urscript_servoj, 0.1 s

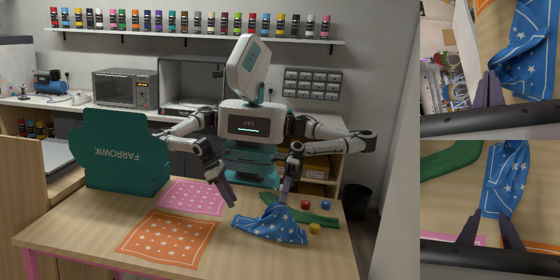R joints 76 28 -72 91 -85 75 -32, 493 7 80, 0 53 -85, 100 1 0, 41. L joints 94 64 -102 137 -153 65 1, 527 203 133, 84 -12 -53, -54 -7 -84, 2. Torso joints 318. Base. Camera 1704 224 747, -92 -24 -32, -27 96 4
servoj([1.3346, 0.4947, -1.2498, 1.5801, -1.4917, 1.3010, -0.5575]) # right
rq_move(173) # right
servoj([1.6405, 1.1190, -1.7847, 2.3881, -2.6760, 1.1352, 0.0153]) # left
rq_move(251) # left
set_torso([0.318])
set_base([0.000, 0.000, 0.0000])

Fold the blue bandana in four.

servoj([1.3388, 0.4918, -1.2507, 1.5796, -1.4912, 1.3060, -0.5529]) # right
servoj([1.6329, 1.1278, -1.7888, 2.3958, -2.6848, 1.1307, 0.0139]) # left
rq_move(255) # left
